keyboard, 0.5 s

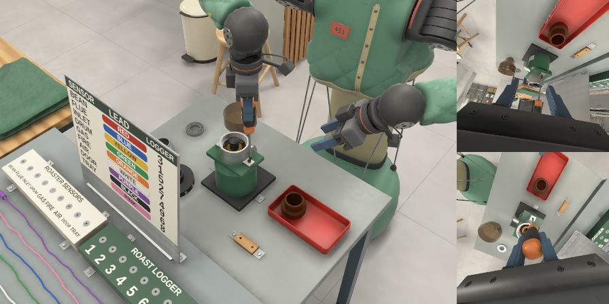R 9 687 780, 0 100 0, -5 0 -100, 28. L 177 748 747, -63 70 33, -47 0 -88, 56. Camera 989, -4 72 69, 100 5 0

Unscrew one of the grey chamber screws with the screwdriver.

R> f3 s1 q58 x28 L> a1
